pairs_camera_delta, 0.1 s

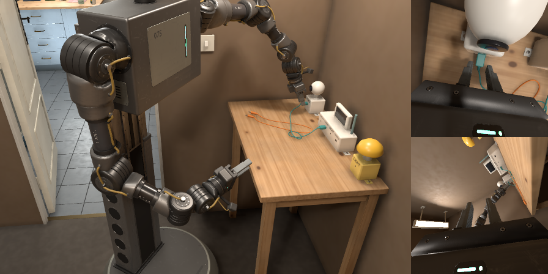R 141 98 1214, 77 -48 41, -12 53 84, 30. L 481 -178 1767, 38 76 53, 10 53 -84, 30. Base. Camera 849, 0 -85 -53

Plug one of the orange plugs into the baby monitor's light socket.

R: position x=-1 y=+0 z=+0 rotation rx=+0.0 ry=+0.1 rz=-0.2 | L: position x=-23 y=-22 z=-18 rotation rx=-1.0 ry=-2.8 rz=-1.1 | base forward=+0 left=+0 turn_left=+0.0
